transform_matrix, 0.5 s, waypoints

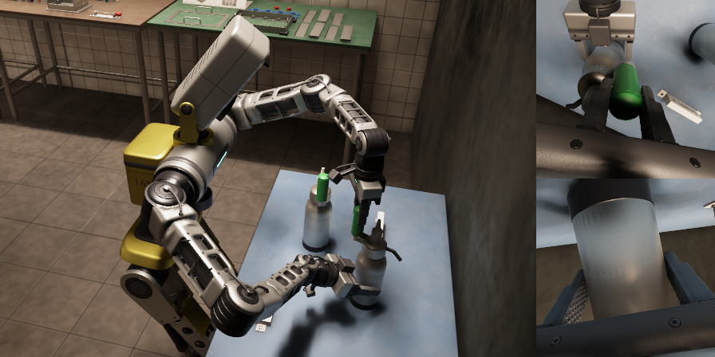R 527 -51 79, 76 49 -43, -54 84 0, 78. L 480 -32 273, 0 0 -100, -35 94 0, 29. Base. Camera 477 -1030 1050, -19 80 -57, 97 25 3
right matrix: -0.360 -0.537 0.763 0.527 -0.230 0.843 0.485 -0.051 -0.904 -0.001 -0.427 0.079; gripper: 0.078
left matrix: -0.938 -0.346 -0.001 0.480 -0.346 0.938 -0.001 -0.032 0.002 -0.001 -1.000 0.273; gripper: 0.029
base: 0.000 0.000 0.000

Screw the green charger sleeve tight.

right matrix: -0.359 -0.536 0.764 0.527 -0.231 0.844 0.484 -0.051 -0.904 -0.003 -0.427 0.079; gripper: 0.068
left matrix: -0.685 0.729 -0.001 0.480 0.729 0.685 0.000 -0.032 0.001 -0.001 -1.000 0.273; gripper: 0.001
